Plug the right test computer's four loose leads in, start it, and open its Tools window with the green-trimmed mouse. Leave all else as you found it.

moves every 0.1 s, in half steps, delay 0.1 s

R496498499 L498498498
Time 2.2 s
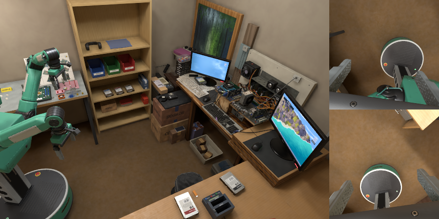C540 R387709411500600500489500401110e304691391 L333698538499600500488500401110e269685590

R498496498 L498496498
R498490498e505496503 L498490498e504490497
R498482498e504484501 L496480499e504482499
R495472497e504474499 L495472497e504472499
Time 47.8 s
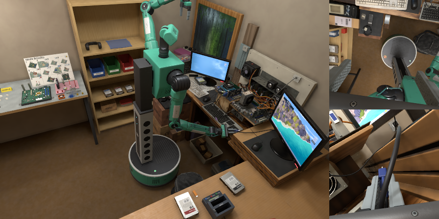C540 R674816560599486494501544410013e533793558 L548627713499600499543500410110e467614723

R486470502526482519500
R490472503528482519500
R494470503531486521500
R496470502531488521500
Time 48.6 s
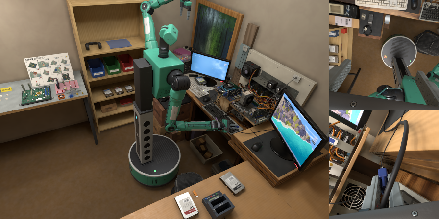C540 R672803561598514514498578437013e525792548 L548627713499600499543500410110e467614723

R508472501533494522500
R508474501533492522500
R506476499531492521500
R506476501531494521500
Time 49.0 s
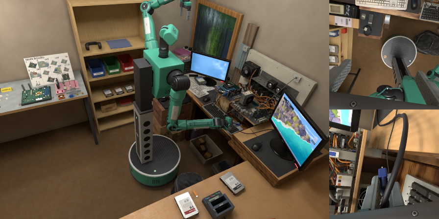C540 R674798562594525523487589457013e529793550 L548627713499600499543500410110e467614723

R506478501533494522500
R504478502533494520500
R506478501534496516500
R506478501536500512500
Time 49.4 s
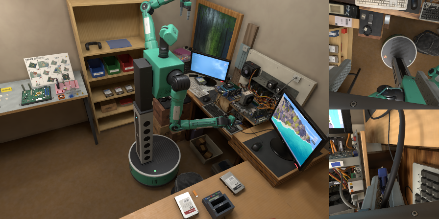C540 R675793563588532534474594477013e535793550 L548627713499600499543500410110e467614723

R506476499537502510500
R506476499537502510500
R506478499537502510500
R506478501537504510500
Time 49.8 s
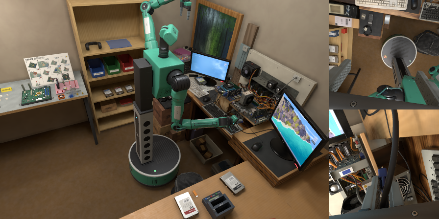C540 R677789563586529541466594504013e539793552 L548627712499600499543500410110e467614723

R506478499537504510500
R506478499537502510500
R506480499537502510500
R504482500537502510500
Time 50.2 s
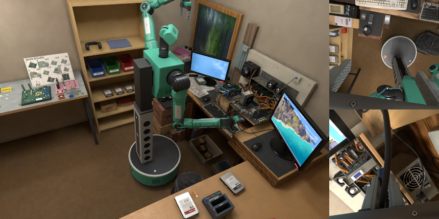C540 R679784563585523547460587530013e543793556 L548627713499600499543500410110e467614723

R506482499537504510500
R506484501537504510500
R508486501537502510500
R508486499537502508500
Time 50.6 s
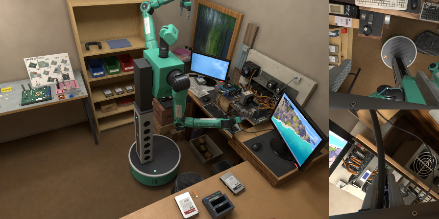C540 R680781564585516550455572553013e546792560 L548627712499600499543500410110e467614723

R508486499539500504500
R508486501538500498500
R510484499538500496500
R510486501540500495500
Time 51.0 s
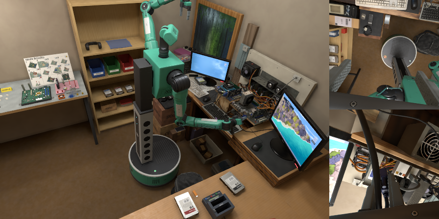C540 R682779564585503553454554571013e548791564 L548627712499600499543500410110e467614723

R510488499540500495500
R510490501538500496500e518490534
R510490499538500498500
R510490501538500498500
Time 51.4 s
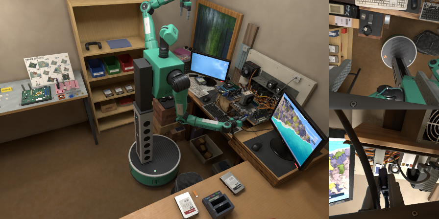C540 R685776564584486552455533583013e551790569 L548627712499600499543500410110e467614723

R510492499540500495500
R512490497540500495500
R512490497538500496500
R510492499538500496500e511496507
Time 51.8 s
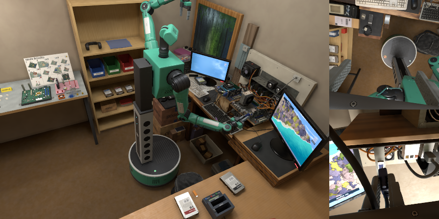C540 R687775564584469545455509589013e555788575 L548627713499600499543500410110e467614723

R508494499532500496500e506500499
R506496495522500499500
R502496498512500499500
R500498498
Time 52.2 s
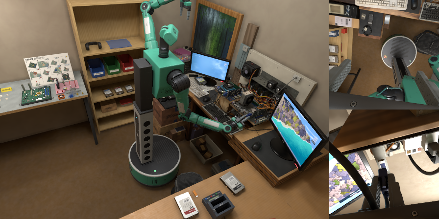C540 R689774564583460538455491589013e557787577 L548627712499600499543500410110e467614723

hold
hold
R500500502
R504500504500502500500e501502492
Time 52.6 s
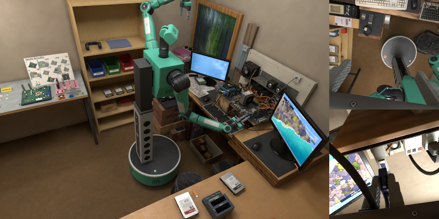C540 R689774564583459538455491589013e557787577 L548627713499600499543500410110e467614723

R509500505502502500500e503502488
R511500505e507502487
R513498507
R515498504
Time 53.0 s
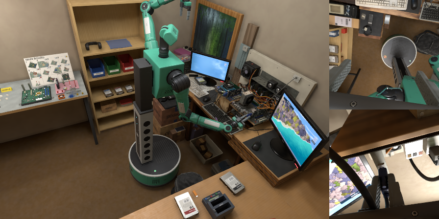C540 R691774565583459537456490589013e558787576 L548627712499600499543500410110e467614723

R515498506
R515498506
R521498510
R527498511
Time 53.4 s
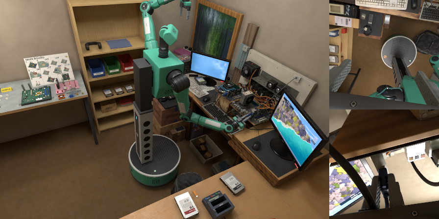C540 R693774566583458537456491589013e560787575 L548627712499600499543500410110e467614723

R532498512
R534498514
hold
hold
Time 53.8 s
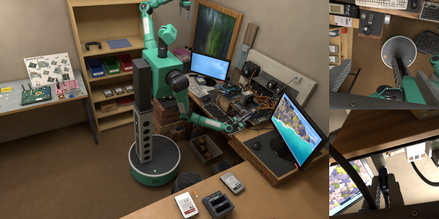C540 R693774566583458537456491589013e561787575 L547627712500600500543500410110e467614723

R530498513
R523498509
R515498506
R506498501
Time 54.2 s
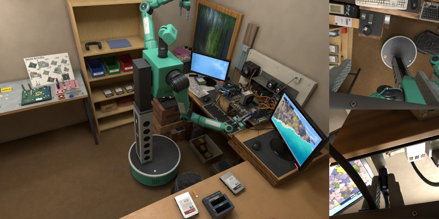C540 R693774566583458537456491589013e560787575 L547627712500600500543500410110e467614723

R500498500
R496498498
hold
hold
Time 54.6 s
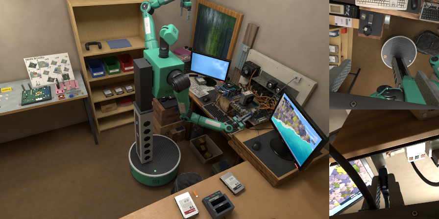C540 R693774566583458537456491589013e559787575 L549627713499600499543500410110e467614723

R496498498498500502511
hold
hold
hold
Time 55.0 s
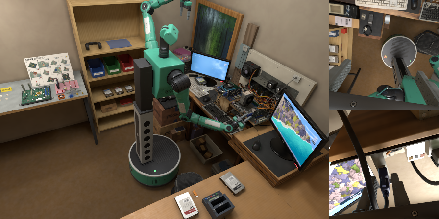C540 R692774566583459537456491589024e559787575 L548627712499600499543500410110e467614723

R498500498
R487500493
R472498487
R453498479
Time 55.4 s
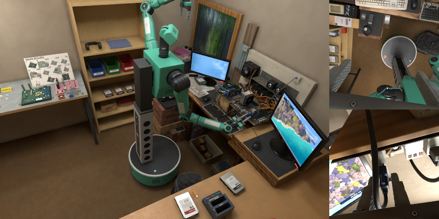C540 R690774565584459537456491589024e557788575 L549627713499600499543500410110e467614723

R441498475e446512484
R437498475e438514473
R442500483e443512476
R449504498489494505500e448510472
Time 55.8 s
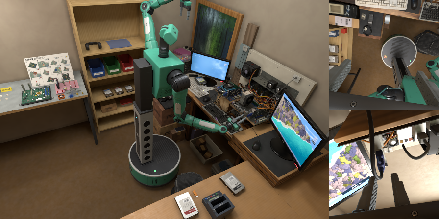C540 R678774560584460537456491590024e547790572 L548627712499600499543500410110e467614723

R457506513475490511500e451510459
R462508520467488514500
R467512526467488514500
R469512528467486514500
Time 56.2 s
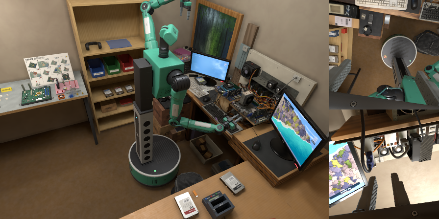C540 R670776564584474548451503587024e535792564 L548627713499600499543500410110e467614723

R467512530467486514500
R467512528465486514500
R467512528465486514500
R469514528465488514500
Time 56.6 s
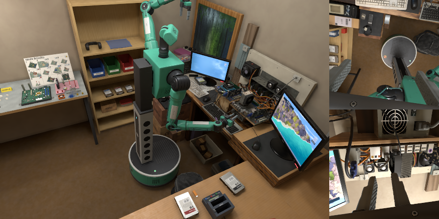C540 R663779570580496560441518579024e529793552 L548627712499600499543500410110e467614723

R469516528465488512500
R471516527465488510500
R469518528465490508500e494498487
R471518526465490508500e497498492
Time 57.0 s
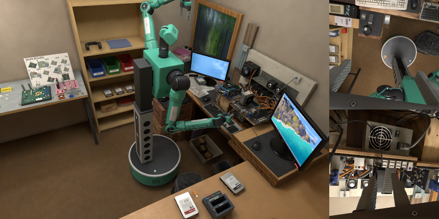C540 R657782576574520564433532567024e526792544 L548627712499600499543500410110e467614723

R471518526465488508500
R471520526463488508500
R473522527463490508500
R473522527463492508500
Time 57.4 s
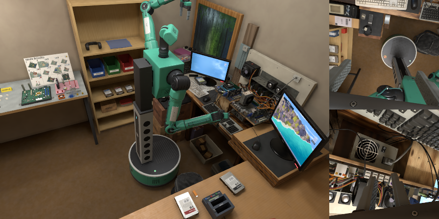C540 R651787582567541562426544551024e525792542 L548627712499600499543500410110e467614723

R475524525463494508500
R477524525462494506500
R477526527462496504500
R479526527462496504500
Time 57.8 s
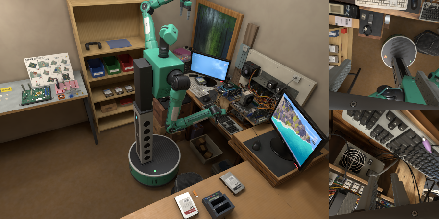C540 R646792588562560550422552535024e526792543 L548627713499600499543500410110e467614723

R479528525462496504500
R481528524462496504500
R481530524462498504500
R481530524462498504500
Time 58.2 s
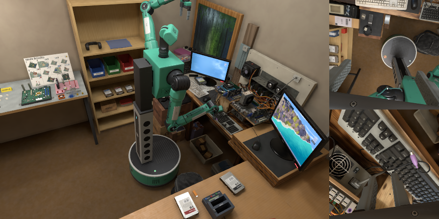C540 R642798594559574533420557517024e527792548 L548627713499600499543500410110e467614723

R483530524460500505500e513502527
R485530524460502505500
R485532524462504506500
R485532524462504506500
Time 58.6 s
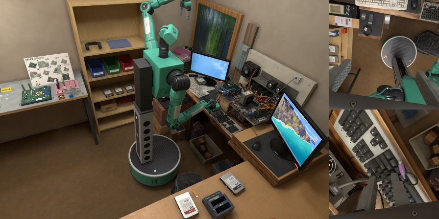C540 R639805599557582510418557501024e529793554 L548627713499600499543500410110e467614723

R484532522462504504500
R485532524462504504500
R485530524462504504500e520496532
R488524519470504503500e521496526
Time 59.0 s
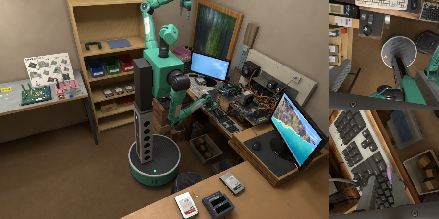C540 R635812605553583485415552488024e531792562 L548627713499600499543500410110e467614723

R491516513478504503500
R494508505
hold
hold
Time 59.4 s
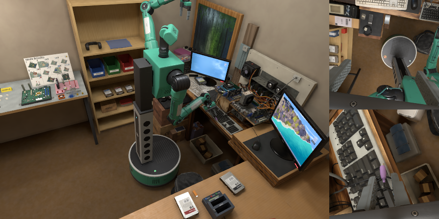C540 R634815608552581472414549483024e534792566 L548627713499600499543500410110e467614723

hold
R504506498500500502500
R510512497
R517522494502500502500
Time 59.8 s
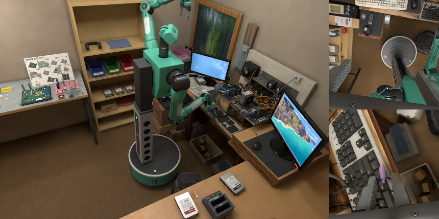C540 R635816607551581473414548483024e534792566 L548627713499600499543500410110e467614723

R523528489
R523532487502500502500
R519528490
R511518493
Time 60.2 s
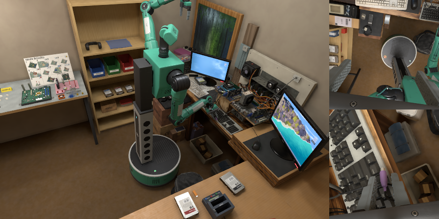C540 R639823606550582473413547484024e537792566 L548627713499600499543500410110e467614723

R504508496
hold
hold
R500498498500498500476
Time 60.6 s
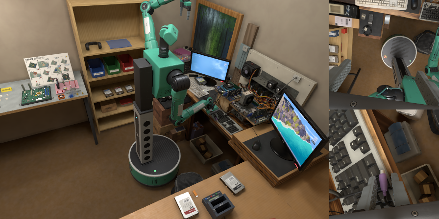C540 R640825605550582473413547484024e538792565 L548627713499600499543500410110e467614723

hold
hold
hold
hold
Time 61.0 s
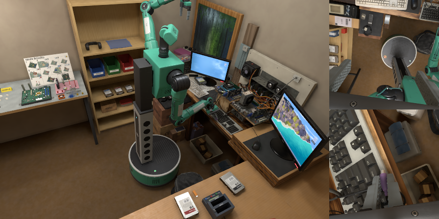C540 R640824605550582474414547483011e538792565 L548627713499600499543500410110e467614723

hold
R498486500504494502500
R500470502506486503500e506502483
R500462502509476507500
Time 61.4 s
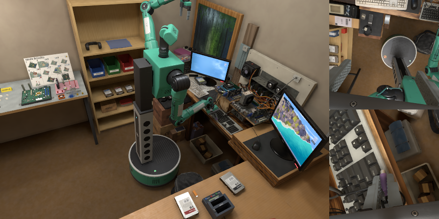C540 R640823606550583477414547481010e538792565 L548627713499600499543500410110e467614723

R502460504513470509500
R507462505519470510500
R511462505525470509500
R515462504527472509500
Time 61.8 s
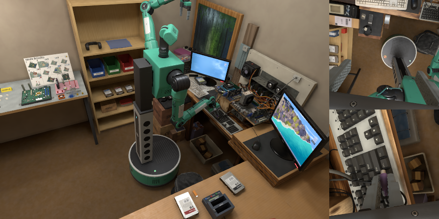C540 R641815607548588496416545469012e540792560 L548627713499600499543500410110e467614723

R518462502527472509500
R519464504527472509500
R515468504527472507500e535500474
R513472505527474509500e535498474
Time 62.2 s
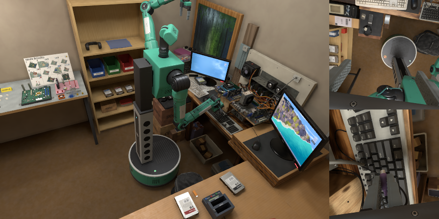C540 R645807608540589523421546460010e545792555 L548627713499600499543500410110e467614723

R512474503527472509500
R511474505527472509500
R510474503527474507500
R515474504530482499500
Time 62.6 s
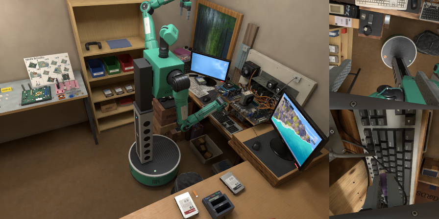C540 R648802609528584547426550454010e552792550 L548627712499600499543500410110e467614723

R519472504533492490500
R518472502534498484500
R518472502534498480500
R518472502534500480500
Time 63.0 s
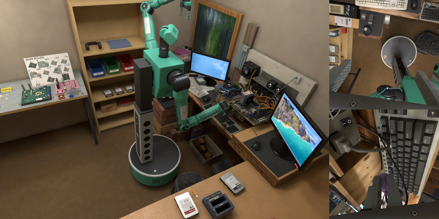C540 R652796610530568567434565463010e552792549 L548627712499600499543500410110e467614723

R519472504536500482500
R520472502536500482500
R522470499534500482500
R522470501534500482500
